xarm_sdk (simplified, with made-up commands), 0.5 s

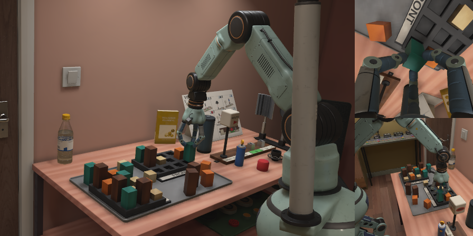R 478 -218 110, 0 0 -100, 98 -17 0, 32, tips 0 -21 145, 23 12 146, -22 12 146. Base. Camera -327 1061 646, 55 -79 -28, -80 -59 11
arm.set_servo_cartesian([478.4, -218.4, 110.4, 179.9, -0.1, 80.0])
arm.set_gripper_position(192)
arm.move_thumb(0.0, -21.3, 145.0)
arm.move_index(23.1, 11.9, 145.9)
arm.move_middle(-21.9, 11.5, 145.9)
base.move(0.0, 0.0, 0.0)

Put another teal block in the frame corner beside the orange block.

arm.set_servo_cartesian([478.2, -219.4, 100.6, 178.7, -0.5, 80.9])
arm.set_gripper_position(103)
arm.move_thumb(0.0, -13.5, 141.7)
arm.move_index(6.1, 5.0, 138.9)
arm.move_middle(-5.5, 4.3, 138.0)
base.move(0.1, 0.0, 0.0)
